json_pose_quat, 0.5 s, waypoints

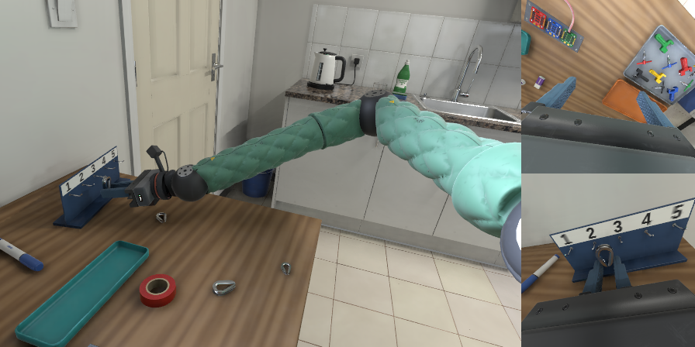R 760 -716 54, 96 -15 -24, -15 -99 0, 20. L 734 -45 229, 0 0 -100, 0 100 0, 110. Camera 474 6 467, -10 -90 -42, -99 6 10
{"right": {"position": [0.760, -0.716, 0.054], "rotation": [0.048, 0.785, -0.059, 0.615], "gripper": 0.020}, "left": {"position": [0.734, -0.045, 0.229], "rotation": [0.001, 0.000, -1.000, -0.001], "gripper": 0.110}}

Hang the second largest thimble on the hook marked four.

{"right": {"position": [0.751, -0.786, 0.053], "rotation": [0.047, 0.785, -0.060, 0.615], "gripper": 0.017}, "left": {"position": [0.734, -0.045, 0.228], "rotation": [0.000, 0.000, -1.000, -0.001]}}
